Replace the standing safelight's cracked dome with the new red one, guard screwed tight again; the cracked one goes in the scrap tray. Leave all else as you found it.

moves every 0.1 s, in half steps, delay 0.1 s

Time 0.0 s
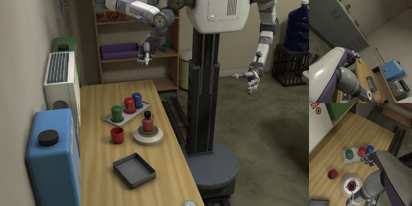C531 R486657602475587458470534589096t515488623i521606624m504606625r487607622l472604602e444592643 L605695630411493455455497589096t515512623i521394624m504394625r487393622l472396602e666662739

hold
B501500498
B502500493
B504500486
B506500480
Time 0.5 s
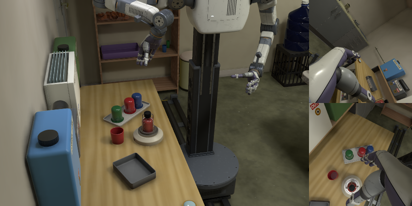C531 R485657603474587458471534589096t515488623i521606624m504606625r487607622l472604602e443592644 L604695630411493456456497590096t515512623i521394624m504394625r487393622l472396602e666662737

B508500473
B510501466
B512501460
B515501454
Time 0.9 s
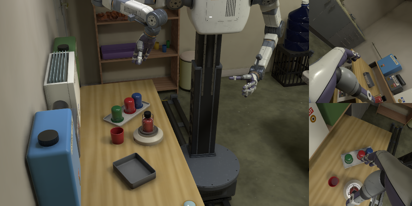C531 R478657608471587461480535592096t515488623i521606624m504606625r487607622l472604602e441592652 L599695624407493464464497593096t515512623i521394624m504394625r487393622l472396602e670662727

B517502449
B519503443
B520505438
B522506434
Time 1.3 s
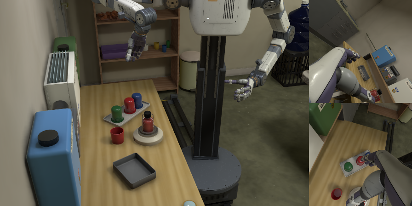C531 R467657618465587466495535594096t515488623i521606624m504606625r487607622l472604602e437593666 L589695613402493480480497598096t515512623i521394624m504394625r487393622l472396602e676662705

B524507430
B526510426
B527512425
B528514421
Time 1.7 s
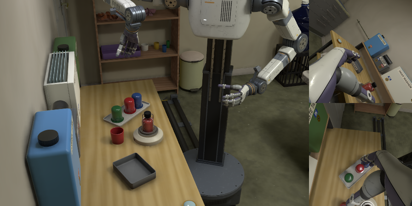C531 R458657633458587474515535593096t515488623i521606624m504606625r487607622l472604602e439593686 L576695602400493502502497600096t515512623i521394624m504394625r487393622l472396602e680662673

B527516420
B527518419
B526520417
B525521417
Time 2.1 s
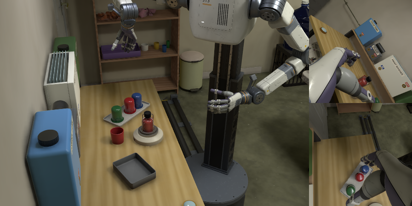C531 R455657651453587486538535586096t515488623i521606624m504606625r487607622l472604602e449593707 L562695591404493526527497596096t515512623i521394624m504394625r487393622l472396602e680662635

B523523418
B521525419
B520525419
B517525423
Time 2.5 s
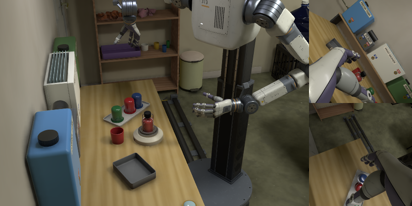C531 R461657669451587498558535573096t515488623i521606624m504606625r487607622l472604602e469593725 L549695585414493550550497586096t515512623i521394624m504394625r487393622l472396602e673662597

B515525425
B513524427
B510523431
B508522435
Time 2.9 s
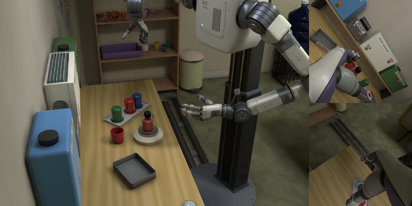C531 R472657685452587509574535558096t515488623i521606624m504606625r487607622l472604602e493593738 L539695583427493568569497573096t515512623i521394624m504394625r487393622l472396602e662662566

B507520440
B505518444
B503516451
B502514456
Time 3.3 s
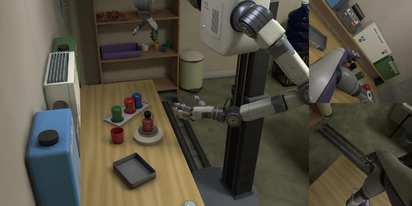C531 R486657696454587518583535544096t515488623i521606624m504606625r487607622l472604602e517593745 L533695584441493580581497559096t515512623i521394624m504394625r487393622l472396602e650662544

B502512461
B502510468
B500508474
B500506481
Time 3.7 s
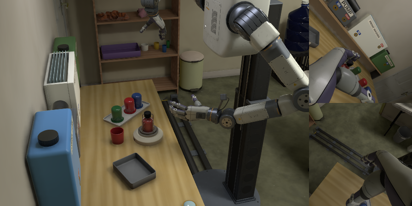C531 R496657703456587523587535535096t515488623i521606624m504606625r487607622l472604602e533592747 L530695586450493586587497550096t515512623i521394624m504394625r487393622l472396602e641662532

B501504488
B500502495
hold
hold
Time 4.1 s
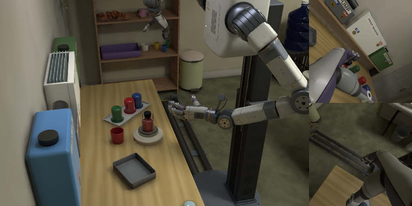C531 R499657704457587524588534532096t515488623i521606624m504606625r487607622l472604602e539592748 L529695586453493588588497547096t515512623i521394624m504394625r487393622l472396602e638662528

hold
hold
E512500
E538500
E571499
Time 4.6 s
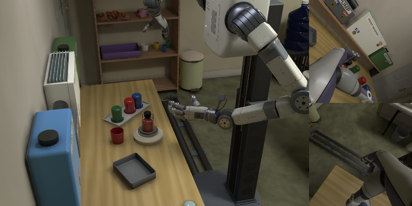C531 R499657704457587524588534532096t515488623i521606624m504606625r487607622l472604602e538592748 L529695586453493588588497547096t515512623i521394624m504394625r487393622l472396602e638662528

E603499
E627499
E639499
E638499
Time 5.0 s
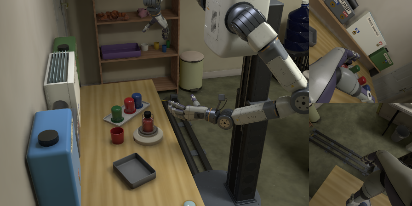C531 R499657704457587524588534532096t515488623i521606624m504606625r487607622l472604602e538592748 L529695586453493588588497547096t515512623i521394624m504394625r487393622l472396602e638662528

E623499
E596500
E561500
hold
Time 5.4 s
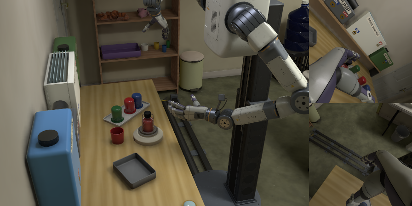C531 R499657704457587524588534532096t515488623i521606624m504606625r487607622l472604602e538592748 L529695586453493588588497547096t515512623i521394624m504394625r487393622l472396602e638662528

hold
hold
hold
hold
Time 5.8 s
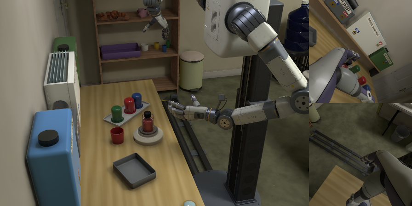C531 R499657704457587524588534532096t515488623i521606624m504606625r487607622l472604602e538592748 L529695586453493588588497547096t515512623i521394624m504394625r487393622l472396602e638662528

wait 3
Ri501500500m501500500r500484501l500495502
Ri502500500r500456492l502471507
Ri502500500m502500500r502438465l506442491
Rr503453448l507442463
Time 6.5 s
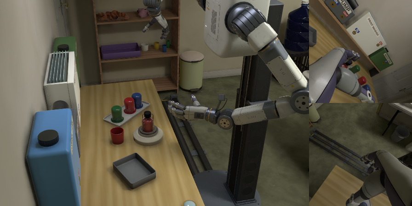C531 R499657704457587524588534532096t515488623i522605624m505606625r487574619l473585608e538592748 L529695586453493588588497547096t515512623i521394624m504394625r487393622l472396602e638662528

Rr502479458l505468455
Rl501493467
Rl500500490
Rr500500498l501500498
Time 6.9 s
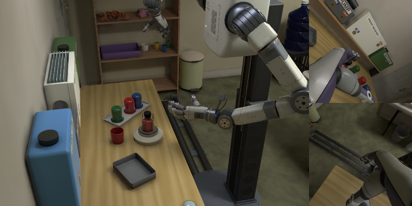C531 R499657704457587524588534532096t515488623i523606624m506606625r490540570l479539563e538592748 L529695586453493588588497547096t515512623i521394624m504394625r487393622l472396602e638662528

Rr500500498l500500498
Rr500500498l500500498 Li501500500m501500500r500516501l500505502
Rr500500498l500500498 Li502500500r500543492l502529507
Li502500500m502500500r502562465l506558491
Rr500501499 Lr503548448l507558463
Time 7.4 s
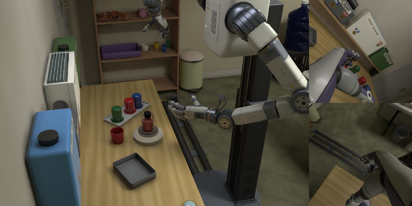C531 R499657704457587524588534532096t515488623i523606624m506606625r490540568l479539561e538592748 L529695586453493588588497547096t515512623i522395624m505394625r487413622l472405606e638662528

Rr500501499 Ll505532455
Ll501507467
Lr500500495l500500489
Lr500499495l500500495
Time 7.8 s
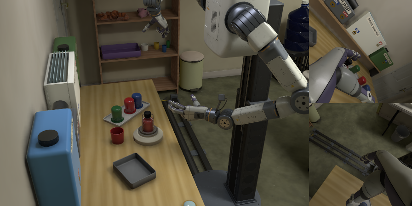C531 R499657704457587524588534532096t515488623i523606624m506606625r490540566l479539560e538592748 L529695586453493588588497547096t515512623i523394624m506394625r490461571l479461565e638662528

R500502498498500500500 Lr500499496
R506508491493500496500 Lr500500498
R513518479483500492500 Lr500500499
R519526463474502488500e505508503
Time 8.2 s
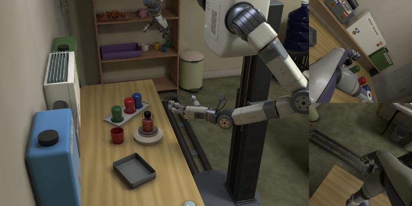C531 R499658703458588522589534531096t515488623i523606624m506606625r490540566l479539560e539593748 L529695586453493588588497547096t515512623i523394624m506394625r490460566l478461560e638662528

R527532447465504483500e505508503
R533534430455506481500e507516504
R537532412443508480500e511532505
R539526396435512478500e513536505
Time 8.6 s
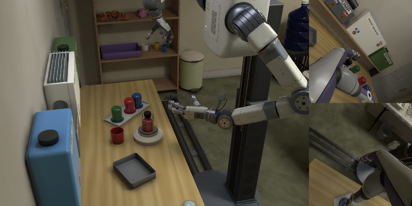C531 R505664692468595501593531521096t515488623i523606624m506606625r490540566l479539560e540595748 L529695586453493588588497547096t515512623i523394624m506394625r490460566l478461560e639662528

R535514381427518477500e516538504
R527496371421524477500e514546501
R512476363419530479500e514550501 Le502500499
R496460363417540478500e513558499
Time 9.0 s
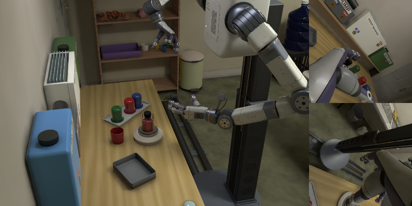C531 R513667667481588457598520496096t515488623i523606624m506606625r490540566l479539560e542602749 L529696586453493588588497547096t515512623i523394624m506394625r490460566l478461560e639662528

R473444362413550477500e507560496
R450438381420558475500e505556495
R428442407432562476500e500552492
R412452430441566472500e498554489
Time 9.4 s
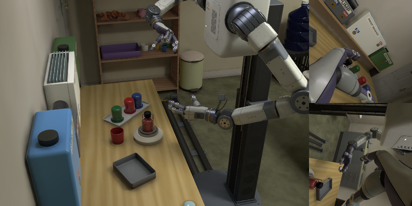C531 R508656639471557423591491459096t515488623i523606624m506606625r490540566l479539560e544613749 L529695586453493588588497547096t515512623i523394624m506394625r490460566l478461560e638662528

R401472450451572466500e497554487
R399498468464572461500e494552484
R406526482477566458500e490552481
R420552491488560454500e489550479
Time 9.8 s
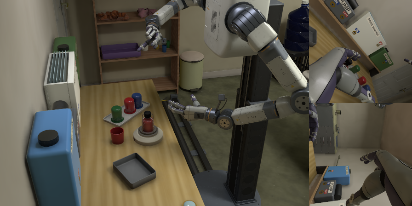C531 R487649628444541427556453431096t515488623i523606624m506606625r490540566l479539560e543624746 L529695586453493588588497547096t515512623i523394624m506394625r490460566l478461560e638662528

R439574496500552449500e487548478
R462590495509544447500
R483598494512534447500e485540478
R504596493516524450500e485534478
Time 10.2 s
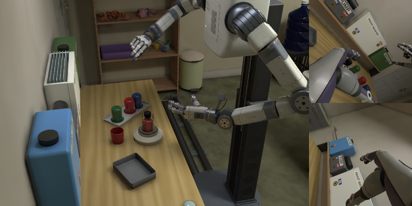C531 R474664627439561450507441420096t515488623i523606624m506606625r490540566l479539560e539633742 L529696586453493588588497547096t515512623i523394624m506394625r490460566l478461560e638662528

R523594491519516453500e485530478
R533582491520510458500e484524480
R537570492519504463500e486520482
R536556494516500469500e487516487
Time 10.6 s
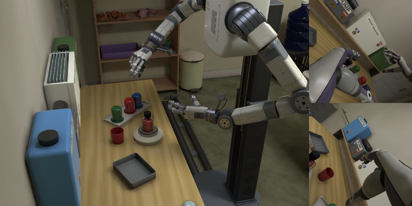C531 R478684626458584466478454414096t515488623i523606624m506606625r490540566l479539560e536640737 L529695586453493588588497547096t515512623i523394624m506394625r490460566l478461560e638662528

R532542495512498476500
R526528496510498482500
R515514497507500489500
hold
